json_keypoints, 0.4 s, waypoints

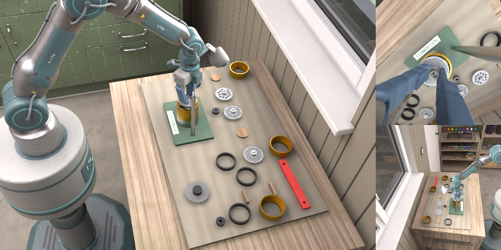R 541 168 146, 0 0 -100, 69 73 0, 19. Base. Camera 492 -837 1182, 3 64 -77, 100 -4 0
{"arm": {"points": [541.7, 167.8, 266.5, 528.0, 154.3, 146.5, 554.5, 182.3, 146.5]}, "base": [0.0, 0.0, 0.000]}

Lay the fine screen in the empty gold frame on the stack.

{"arm": {"points": [541.9, 170.0, 260.6, 531.3, 158.9, 140.7, 551.2, 180.0, 140.5]}}
